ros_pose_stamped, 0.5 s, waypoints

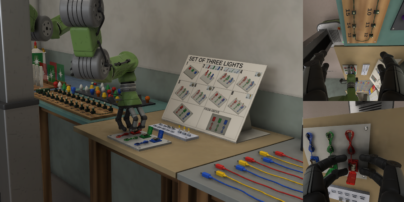R 336 -91 17, -7 -21 -98, 8 97 -21, 25, tips 18 -21 131, 18 20 130, -18 21 131, -18 -21 131. L 401 261 201, -6 -37 -93, 99 -14 -1, 126, tips 18 74 147, 18 -74 147, -18 -74 147, -18 74 147. Base. Camera -715 -1334 489, 66 72 -21, 73 -68 0
right_pose: {position: {x: 0.3365, y: -0.0914, z: 0.0171}, orientation: {x: -0.045, y: -0.993, z: 0.106, w: 0.029}}
right_gripper: {position: 0.0251}
right_thumb: {thumb_x: 0.0184, thumb_y: -0.0209, thumb_z: 0.1307}
right_index: {index_x: 0.0184, index_y: 0.0202, index_z: 0.1304}
right_middle: {middle_x: -0.0184, middle_y: 0.0209, middle_z: 0.1311}
right_ring: {ring_x: -0.0184, ring_y: -0.0207, ring_z: 0.1307}
left_pose: {position: {x: 0.4011, y: 0.2609, z: 0.2007}, orientation: {x: 0.741, y: 0.644, z: -0.144, w: 0.122}}
left_gripper: {position: 0.1261}
left_thumb: {thumb_x: 0.0184, thumb_y: 0.0740, thumb_z: 0.1466}
left_index: {index_x: 0.0184, index_y: -0.0741, index_z: 0.1465}
left_middle: {middle_x: -0.0184, middle_y: -0.0741, middle_z: 0.1465}
left_ring: {ring_x: -0.0184, ring_y: 0.0741, ring_z: 0.1465}
base: {forward: 0.0000, left: 0.0000, turn_left: 0.000}

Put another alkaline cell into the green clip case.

right_pose: {position: {x: 0.3325, y: -0.0920, z: 0.0269}, orientation: {x: -0.047, y: -0.995, z: 0.071, w: 0.052}}
right_gripper: {position: 0.0258}
right_thumb: {thumb_x: 0.0184, thumb_y: -0.0212, thumb_z: 0.1312}
right_index: {index_x: 0.0184, index_y: 0.0207, index_z: 0.1303}
right_middle: {middle_x: -0.0184, middle_y: 0.0214, middle_z: 0.1310}
right_ring: {ring_x: -0.0184, ring_y: -0.0214, ring_z: 0.1306}
left_pose: {position: {x: 0.4010, y: 0.2608, z: 0.2008}, orientation: {x: 0.741, y: 0.645, z: -0.145, w: 0.122}}
base: {forward: 0.0001, left: 0.0000, turn_left: 0.000}
